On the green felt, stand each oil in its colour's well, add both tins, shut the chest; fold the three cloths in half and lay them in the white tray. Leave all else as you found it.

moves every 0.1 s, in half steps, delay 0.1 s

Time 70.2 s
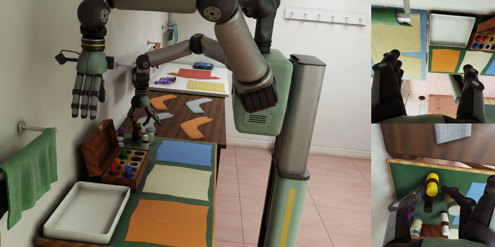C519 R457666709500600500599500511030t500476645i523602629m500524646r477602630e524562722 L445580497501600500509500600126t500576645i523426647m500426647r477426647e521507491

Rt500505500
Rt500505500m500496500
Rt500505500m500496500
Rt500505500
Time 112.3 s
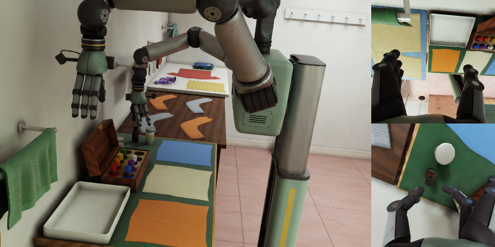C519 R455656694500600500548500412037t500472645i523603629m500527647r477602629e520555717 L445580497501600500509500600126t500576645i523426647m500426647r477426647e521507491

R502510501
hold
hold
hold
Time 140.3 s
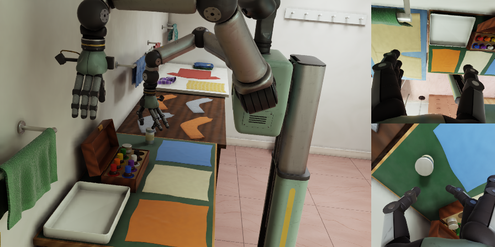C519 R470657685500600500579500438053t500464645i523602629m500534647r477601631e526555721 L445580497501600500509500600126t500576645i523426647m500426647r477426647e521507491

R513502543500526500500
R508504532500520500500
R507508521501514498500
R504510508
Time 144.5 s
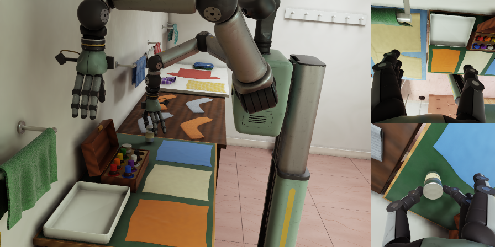C519 R472663694500600500565500424036t500472645i523586642m500526646r477578645e531560726 L445580497501600500509500600126t500576645i523426647m500426647r477426647e521507491

R503436500i500501499
R504434495500500500500i500499500
R500448477i500497501
R496472449500502500500
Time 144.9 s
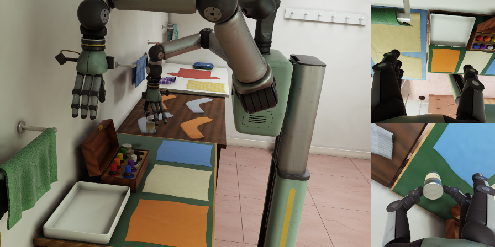C519 R472650693500600500565500424036t500472645i523584643m500526646r477577645e534555726 L445580497501600500509500600126t500576645i523426647m500426647r477426647e521507491

R492490425i500496502e455482470
R492498415
R493498408500502500500
R494498412
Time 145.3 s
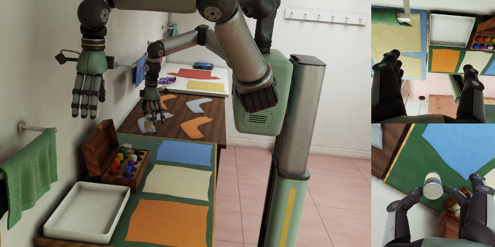C519 R471647679500600500564500424036t500472645i523579645m500526646r477577645e526552721 L445580497501600500509500600126t500576645i523426647m500426647r477426647e521507491

R494498412498502499500
R494498412498502499500e445490447
R493498414e447486444
R493498414499502502500e452476438
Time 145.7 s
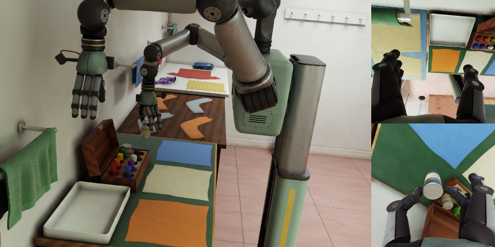C519 R469647657500600500563500422036t500472645i523578645m500526646r477577645e512549708 L445580497501600500509500600126t500576645i523426647m500426647r477426647e521507491

R493498414e455478435
R494496420500502500500
R495498428498502499500
R497502442
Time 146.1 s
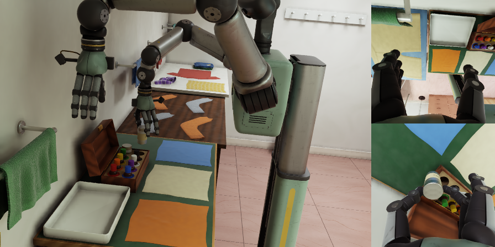C519 R467647640500600501562501421036t500472645i523578645m500526646r477577645e505546697 L445580497501600500509500600126t500576645i523426647m500426647r477426647e521507491

R498510460
R500522477
R502526494
R502520501
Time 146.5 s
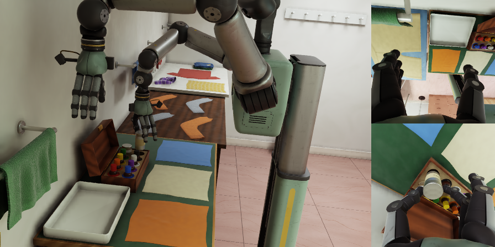C519 R466650631500600500561500421036t500472645i523578645m500526646r477577645e499549690 L445580497501600500509500600126t500576645i523426647m500426647r477426647e521507491

R502510501
hold
hold
hold
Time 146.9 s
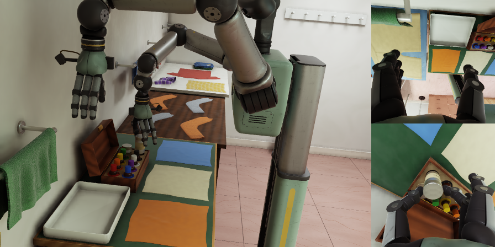C519 R466653631500600500561500421036t500472645i523578645m500526646r477577645e499550690 L445580497501600500509500600126t500576645i523426647m500426647r477426647e521507491

R502498504499502502500
R502500504
R502504501
R502506501
R502506501
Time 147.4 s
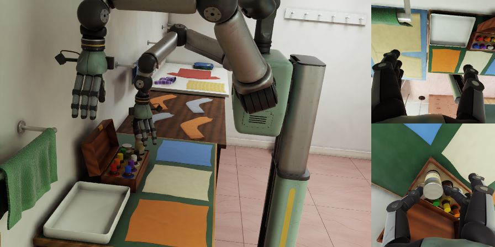C519 R466653631500600499561500421036t500472645i523578645m500526646r477577645e499551690 L445580497501600500509500600126t500576645i523426647m500426647r477426647e521507491

R502506501
R503506502
R503506502
hold
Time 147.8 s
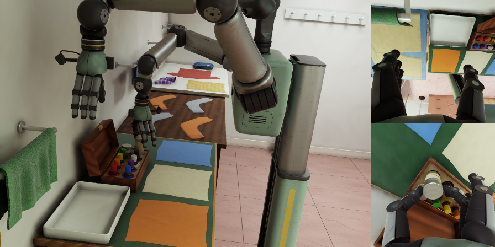C519 R466655631500600499561500421036t500472645i523578645m500526646r477577645e499552690 L445580497501600500509500600126t500576645i523426647m500426647r477426647e521507491

R502502501
hold
hold
hold
